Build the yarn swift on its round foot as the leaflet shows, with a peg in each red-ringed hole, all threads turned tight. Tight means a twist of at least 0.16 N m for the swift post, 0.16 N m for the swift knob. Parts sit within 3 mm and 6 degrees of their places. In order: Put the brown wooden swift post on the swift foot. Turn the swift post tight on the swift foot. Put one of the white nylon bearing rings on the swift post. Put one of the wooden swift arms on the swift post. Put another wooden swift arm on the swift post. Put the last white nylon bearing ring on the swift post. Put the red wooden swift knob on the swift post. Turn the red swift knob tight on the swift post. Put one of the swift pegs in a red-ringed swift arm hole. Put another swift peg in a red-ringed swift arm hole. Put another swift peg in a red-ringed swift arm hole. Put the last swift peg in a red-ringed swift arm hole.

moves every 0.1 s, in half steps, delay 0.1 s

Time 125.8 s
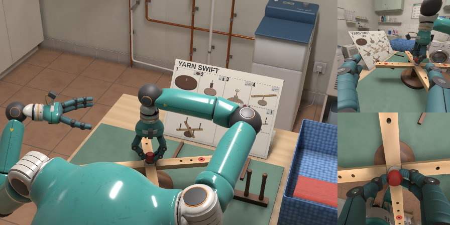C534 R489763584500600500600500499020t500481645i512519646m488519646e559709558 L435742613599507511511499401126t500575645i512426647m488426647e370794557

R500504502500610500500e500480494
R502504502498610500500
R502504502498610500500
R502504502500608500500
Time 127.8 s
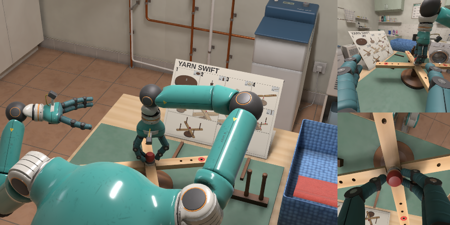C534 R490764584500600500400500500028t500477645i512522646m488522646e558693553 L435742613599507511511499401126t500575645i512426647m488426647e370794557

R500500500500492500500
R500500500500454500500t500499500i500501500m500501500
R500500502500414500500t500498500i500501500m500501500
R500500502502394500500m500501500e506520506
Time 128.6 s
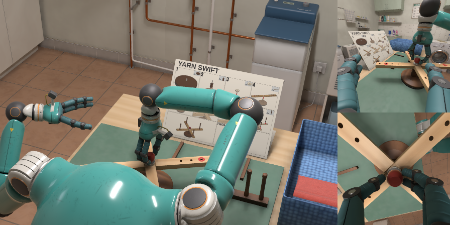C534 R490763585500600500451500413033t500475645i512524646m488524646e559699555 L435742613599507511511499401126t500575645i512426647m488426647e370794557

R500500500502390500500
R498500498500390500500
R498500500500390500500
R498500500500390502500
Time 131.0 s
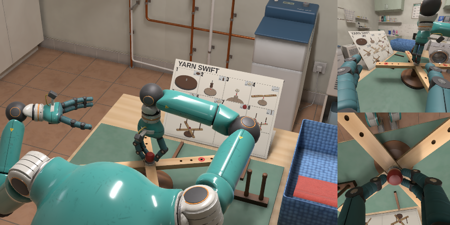C534 R490763584500600500412500547026t500479645i512523647m488521647e560719560 L435742613599507511511499401126t500575645i512426647m488426647e370794557

Rt500511496i500489497m500490497
Rt500523489i500479493m500479492
Rt500525488i500479492m500479491
R500500498500508500500t500523490i500481494m500481493
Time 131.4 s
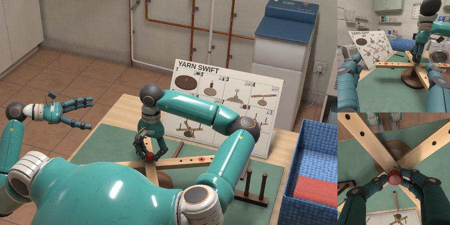C534 R490763584500600500411500546022t500481645i512520646m488519646e560719560 L435742613599507511511499401126t500575645i512426647m488426647e370794557

R500500498500546500500i500481493
R498498498500588500500t500522490
R498500498498606500500
R498500498498608500500
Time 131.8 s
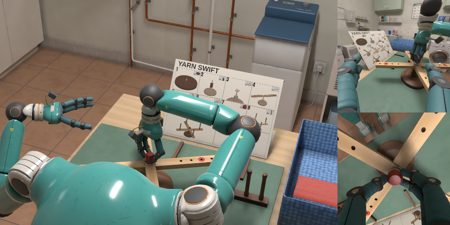C534 R490763584500600500440500580021t500481644i512520646m488519646e560718560 L435742613599507511511499401126t500575645i512426647m488426647e370794557

R498500500500610498500e498480498
R498500500500610498500
R498498500500610500500
R498498502498610500500
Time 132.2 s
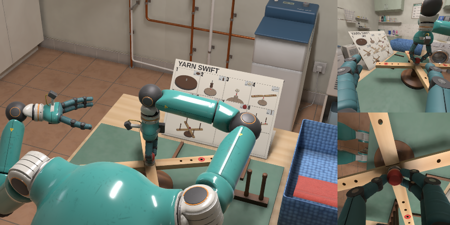C534 R490763584500600500517500598021t500481644i512520646m488519646e560715559 L435742613599507511511500401126t500575645i512426647m488426647e370794557

R498500502498612500500
R498500502500612500500
R498500504500610500500t500526487i500479492m500479491e500480496
R498500504500610500500t500528485i500477491m500476490
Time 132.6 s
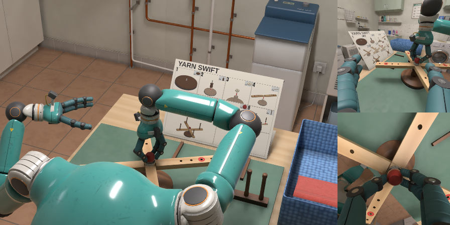C534 R489763584500600500585500553021t500481645i512520646m488519646e560713559 L435742613599507511511499401126t500575645i512426647m488426647e370794557

R500500504500610500500t500531483i500475489m500474488
R500500504498610500500
R502498504498612500500
R502498504500612500500
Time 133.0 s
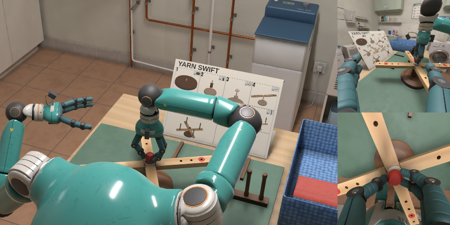C534 R489763584500600500597500474021t500481644i512520646m488519646e559709558 L435742613599507511511499401126t500575645i512426647m488426647e370794557

R502500504500610500500
R502498504498610500500e498476494
R504498502498610500500
R504500502500610498500
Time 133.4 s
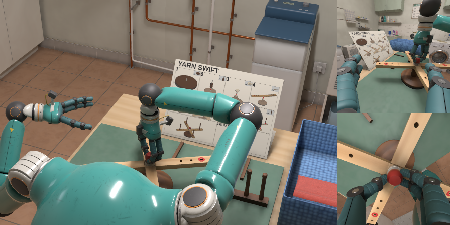C534 R489763585500600500546500411021t500481644i512520646m488519646e559705557 L435742613599507511511500401126t500575645i512426647m488426647e370794557

R504500502500610498500
R504498500500612500500
R504498500498610500500
R504500498498610500500
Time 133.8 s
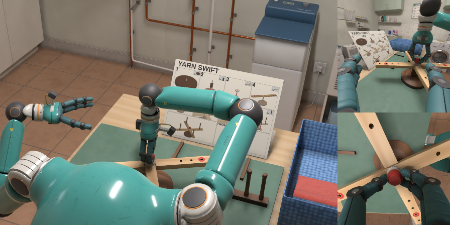C534 R490763585500600500465500406021t500481644i512520646m488519646e559701556 L435742613599507511511499401126t500575645i512426647m488426647e370794557

R502500498500610500500e496474492
R502500496500610500500
R502500496498610500500t500528485i500476490m500476489
R500500496498602500500t500520491i500484494m500483493
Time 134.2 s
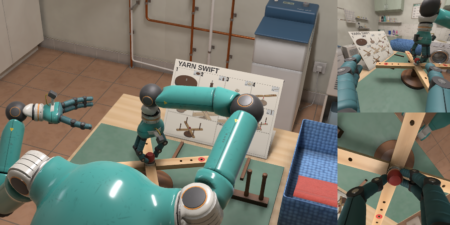C534 R490763585500600501408500462021t500481644i512520646m488519646e558696554 L435742613599507511511500401126t500575645i512426647m488426647e371793557

R500498498498562498500t500507498i500494499m500494499
R500498498500522500500t500499500i500501500m500501500
R500500498500504500500t500498500i500502500m500502500
Rt500498500i500503500m500503500
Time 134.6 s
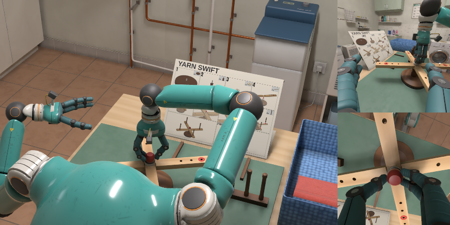C534 R490763584500600500400500500024t500479645i512522647m488520647e558693553 L435742613599507511511499401126t500575645i512426647m488426647e371793557

Rt500498500
hold
hold
R500500500500492500500m500501500
R500500502500454500500t500499500m500502500
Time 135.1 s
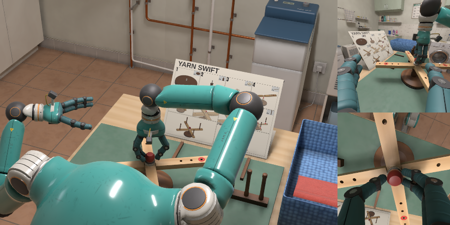C534 R490763584500600500400500499029t500477645i512524647m488523647e558693553 L435742613599507511511499401126t500575645i512426647m488426647e371793557

R500500502500414500500t500498500i500501500
R498500502500394502500e504520506
R498500502502390502500
R500498502502390500500t500499501
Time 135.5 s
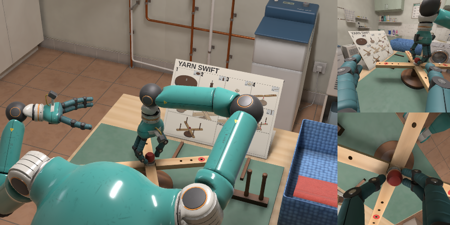C534 R490764585500600499420499440032t500475645i512524647m488524647e558696554 L435742613599507511511499401126t500575645i512426647m488426647e370793557

R500496502502390500500
R498502500500390500500
R498502500502390500500e498514506
R498500500502390502500
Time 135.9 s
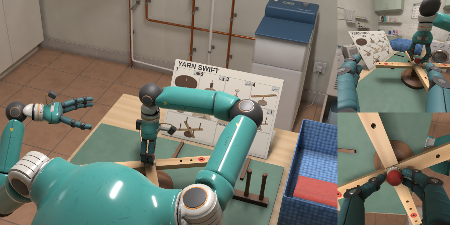C534 R490763585500600500491500400033t500474646i512525647m488524647e559702556 L435742613599507511511499401126t500575645i512426647m488426647e370794557

R498500500500390502500
R498502500500390500500
R498500500502390500500
R498500498502390500500
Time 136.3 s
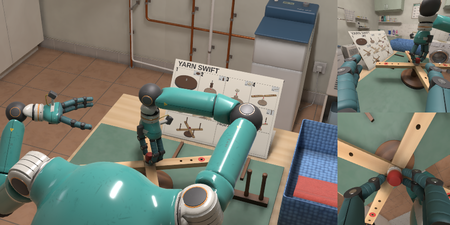C534 R489763585500600500567500426033t500474646i512525647m488525647e559706557 L435742613599507511511499401126t500575645i512426647m488426647e370794557

R500500498500390500500e500514504
R500500498500388500500
R500500498502390500500
R500500498502392502500
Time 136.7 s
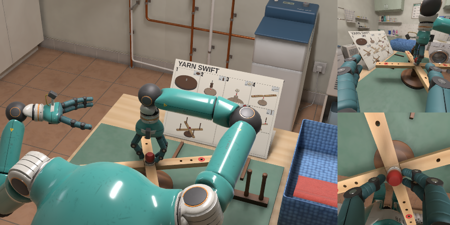C534 R489763584500600500600500500033t500474646i512525647m488525647e559709558 L435742613599507511511499401126t500575645i512426647m488426647e370794557

R500500498500390500500e500510502
R500500498500390500500
R502500498500390500500
R502502498500390500500
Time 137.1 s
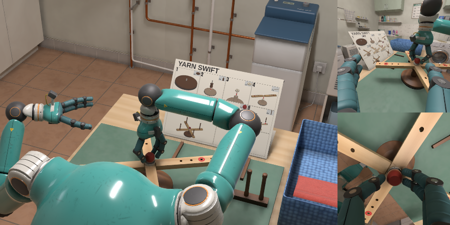C534 R489763584500600500569500573033t500474646i512525647m488525647e559712559 L435742613599507511511500401126t500575645i512426647m488426647e370794557

R502500500502390502500
R502500500500390502500
R504500500500388500500e502508500
R502500500502390500500
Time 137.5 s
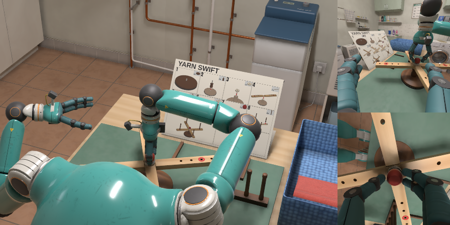C534 R490763584500600500493500600033t500474646i512525647m488525647e560716559 L435742613599507511511499401126t500575645i512426647m488426647e370794557

R502498502502390500500t500505500i500496500m500496500
R502500502500390500500t500506500i500495500m500495500
R502502502500398500500t500506500i500495500m500495500
R500502500500436500500i500499500m500495500
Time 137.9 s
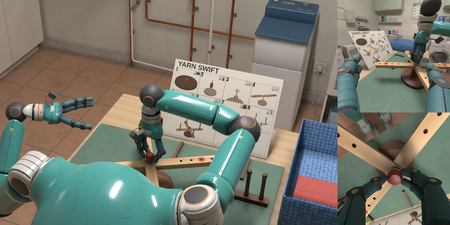C534 R490763584500600500422500562026t500478646i512523647m488521647e560718560 L435742613599507511511499401126t500575645i512426647m488426647e370794557

R500500498500476500500t500507497i500494498m500495498
Rt500520491i500484494m500486494
Rt500530484i500476490m500477490
Rt500528486
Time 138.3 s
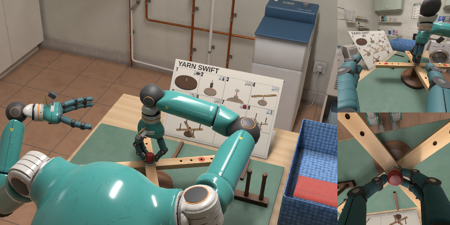C534 R490763584500600500411500546022t500481645i512521646m488520646e560720560 L435742613599507511511499401126t500575645i512426647m488426647e370794557

Rt500528486i500476491m500477491
Rt500528485i500476490m500477490
Rt500529485i500475490m500476490
R500498500500526500500t500530484
R498498498500570500500i500474489m500475489
R498498498500600500500t500531483e500482498
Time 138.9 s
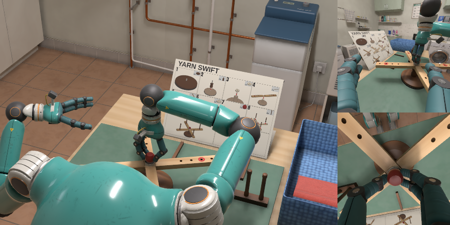C534 R490763584500600500419500559021t500482645i512520646m488519646e560720560 L435742613599507511511499401126t500575645i512426647m488426647e370794557

R498498500498608500500m500474489
R498498500498608500500
R498498500500610498500
R496498502500612498500
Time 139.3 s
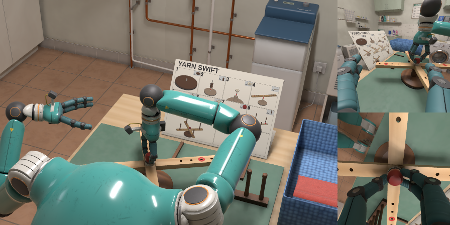C534 R490764584500600500487500599021t500482645i512520646m488519646e560717559 L435742613599507511511499401126t500575645i512426647m488426647e370794557

R496498502498610500500
R498498502500610500500
R498498504500610500500e500480496
R498498504500612500500
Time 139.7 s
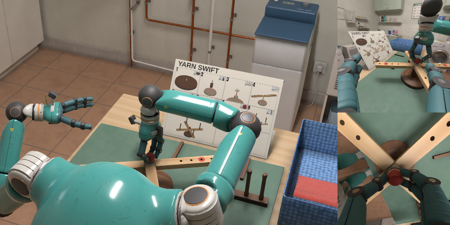C534 R489764584500600500563500577021t500482645i512520646m488519646e560714559 L435742613599507511511500401126t500575645i512426647m488426647e370794557

R500498504500612500500
R500498504498610500500
R500498504498612500500
R502498504500612500500
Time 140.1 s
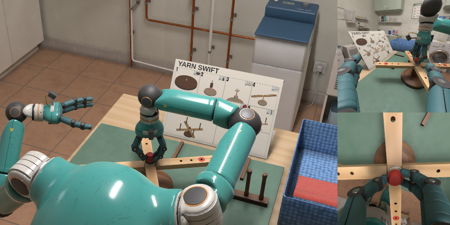C534 R489764584500600500600500505021t500482645i512520646m488519646e559711558 L435742613599507511511499401126t500575645i512426647m488426647e370794557

R502498504500610500500e500476494
R502498504500610500500
R504498504498610500500
R504498502498610500500
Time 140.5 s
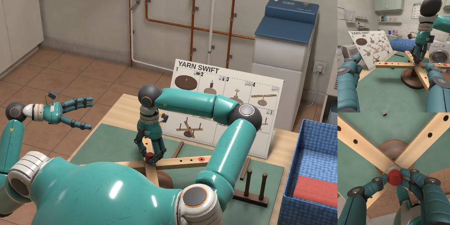C534 R489764584500600500571500430021t500482645i512520646m488519646e559707558 L435742613599507511511499401126t500575645i512426647m488426647e370794557

R504498502500610498500
R504498500500610498500
R504498500500610500500
R504498500498610500500
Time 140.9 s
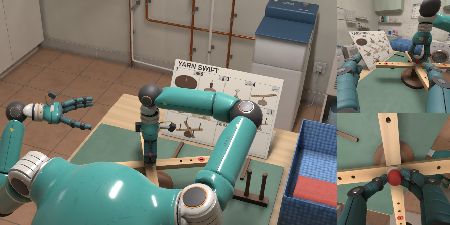C534 R490764585500600500497500400021t500482645i512520646m488519646e559703557 L435742613599507511511499401126t500575645i512426647m488426647e370794557

R504498498498610500500
R502498498500610500500e496472492
R502498496500610498500
R502498496498612500500
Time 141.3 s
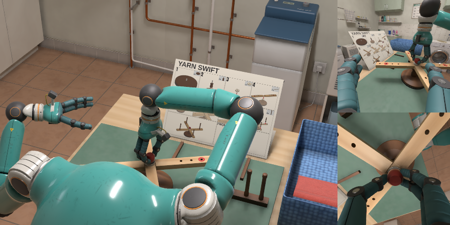C534 R490764585500600500424500435021t500482645i512520646m488519646e559699555 L435742613599507511511500401126t500575645i512426647m488426647e370794557

R500498496498610500500
R500498496498584500500t500517493i500486495m500486495
R498498498500542500500t500499500i500499500m500499500
Rt500499500i500501500m500501500
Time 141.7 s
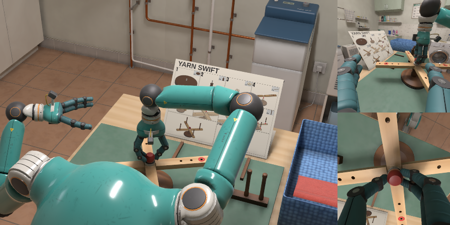C534 R490764585500600500400500498021t500481645i512520646m488519646e558694554 L435742613599507511511499401126t500575645i512426647m488426647e371794557

Rt500498500i500503500m500503500
Rt500498500i500504500m500504500
hold
Rt500499499i500501500
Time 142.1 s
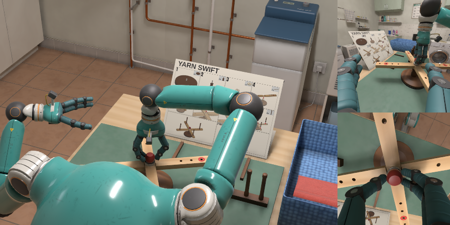C534 R490763584500600500400500499028t500477645i512524646m488523646e558694553 L435742613599507511511499401126t500575645i512426647m488426647e371793557

hold
R500500500500476500500
R500500500500432500500t500499500
R500500502500400500500t500498501
R500500502502392500500e504518506
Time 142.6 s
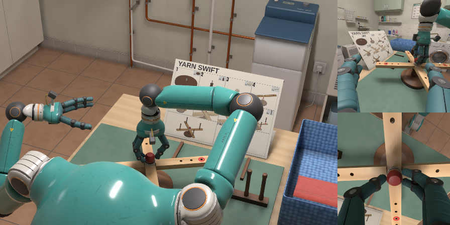C534 R490763584500600500403500476030t500477645i512524646m488524647e558695554 L435742613599507511511499401126t500575645i512426647m488426647e370793557

R500500502502390502500
R500500502500390500500t500499500m500501500
R498500502500390500500
R498500502502390500500
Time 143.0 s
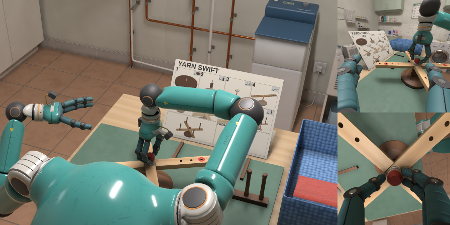C534 R490763585500600500452500412032t500475645i512524646m488524647e559700556 L435742613599507511511499401126t500575645i512426647m488426647e370793557

R498500500502390500500e502514504
R498500500500390500500
R498500498500388500500
R498500498500392502500
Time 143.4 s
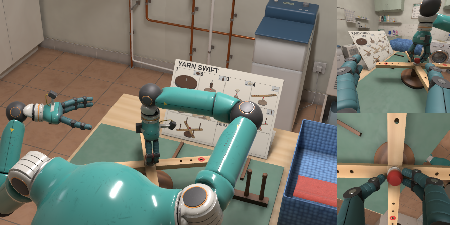C534 R490763585500600500532500405033t500474645i512524646m488525647e559704557 L435742613599507511511499401126t500575645i512426647m488426647e370794557

R498500500502390502500
R500500500502390500500e498512504
R500500498500390500500
R500500498500390500500
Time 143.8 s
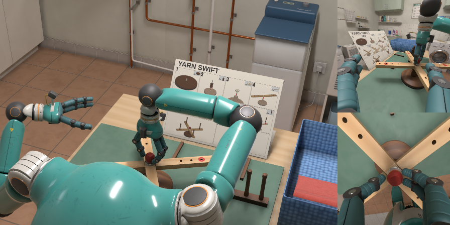C534 R489763585500600500591500459033t500474645i512524646m488525647e559708558 L435742613599507511511500401126t500575645i512426647m488426647e370794557

R500502498502390502500
R500500498502390502500
R502500498500390500500e500510502
R500500498500388500500
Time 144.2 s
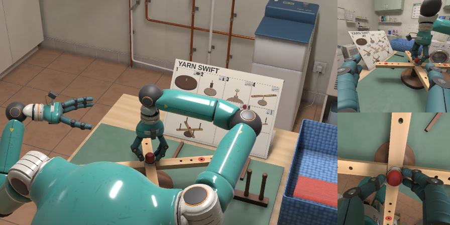C534 R489763584499600500592500539033t500474645i512524646m488525647e560712559 L435742613599507511511499401126t500575645i512426647m488426647e370794557

R500500498502390500500
R502500498502392500500
R504500498500388500500
R502500500500390500500
